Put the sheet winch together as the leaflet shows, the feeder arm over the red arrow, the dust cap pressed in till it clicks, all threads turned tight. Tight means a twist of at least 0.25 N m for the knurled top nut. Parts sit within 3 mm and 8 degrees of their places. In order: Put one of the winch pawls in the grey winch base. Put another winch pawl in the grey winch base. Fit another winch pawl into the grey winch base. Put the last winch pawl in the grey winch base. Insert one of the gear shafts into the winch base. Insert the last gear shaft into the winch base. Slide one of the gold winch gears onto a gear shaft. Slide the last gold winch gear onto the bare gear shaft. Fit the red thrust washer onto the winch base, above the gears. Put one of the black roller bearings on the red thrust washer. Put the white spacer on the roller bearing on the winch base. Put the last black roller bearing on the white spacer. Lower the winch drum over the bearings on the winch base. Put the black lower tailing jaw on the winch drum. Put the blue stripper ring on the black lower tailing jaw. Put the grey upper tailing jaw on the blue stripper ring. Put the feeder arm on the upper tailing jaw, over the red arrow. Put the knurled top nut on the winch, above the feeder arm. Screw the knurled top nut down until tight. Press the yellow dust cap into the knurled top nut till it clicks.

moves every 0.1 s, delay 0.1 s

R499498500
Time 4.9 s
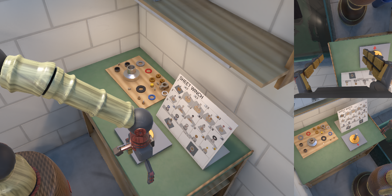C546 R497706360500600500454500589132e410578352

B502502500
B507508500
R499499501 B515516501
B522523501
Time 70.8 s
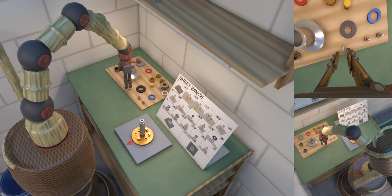C546 R471758530499600500535500406026e431610471

R500516499
R499507498
hold
R500497499
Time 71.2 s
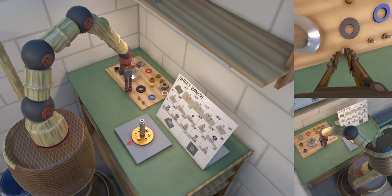C546 R471764530499600500536500407026e433615474

R500498499501500500474
hold
hold
hold
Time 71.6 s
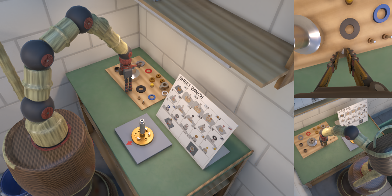C546 R471764531499600500536501407026e433615474

hold
hold
hold
hold
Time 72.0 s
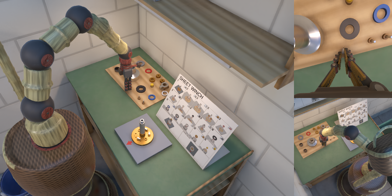C546 R471764531499600500536501407009e433614474

hold
hold
hold
hold
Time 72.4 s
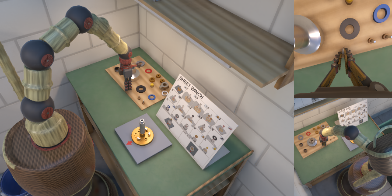C546 R471764531499600500536501407008e433614474

R500487497
R501477493500502500500
R503474477501512499500
R505481458502521500500
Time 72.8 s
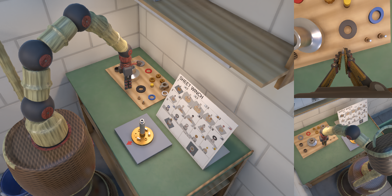C546 R471759529500600501533501406008e432611471

R508487447504526500500
R509491445504528500500
R509494445503529501500
R508495445503529501500
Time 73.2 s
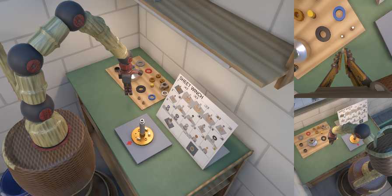C546 R475754507501600507495507400008e431602457

R508494445503529501500
R508494444503529502500
R509493444504529502500
R509494443504529503500
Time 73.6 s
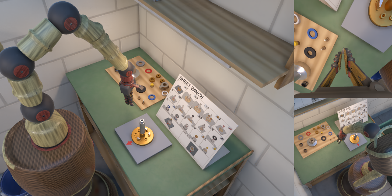C546 R479752481503599513449513415008e429595439

R509494443504529503500
R509494444504528503500
R508494444504528504500
R508495445504528504500
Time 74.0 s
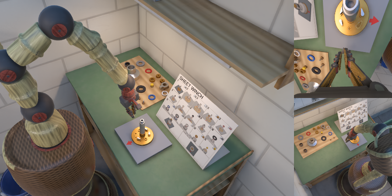C546 R482750461505598518422515439008e428593428

R508501448503527505500
R508507454503523504500
R505515471501514503500
R501518489
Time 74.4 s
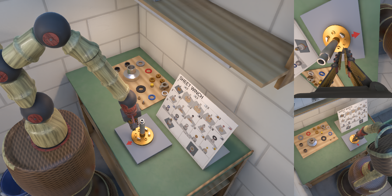C546 R485751441505597523405512472008e428594417

R499513499499501500500
hold
hold
hold
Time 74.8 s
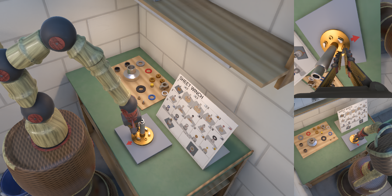C546 R485756440506597522404511474008e431597417

hold
hold
R500499501
R500499501
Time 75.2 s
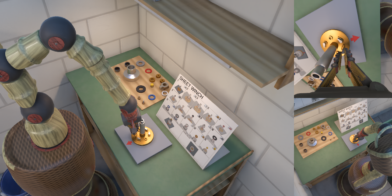C546 R485756440506597522404511474008e431597417

hold
hold
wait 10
R498499499
R498501498500500499500
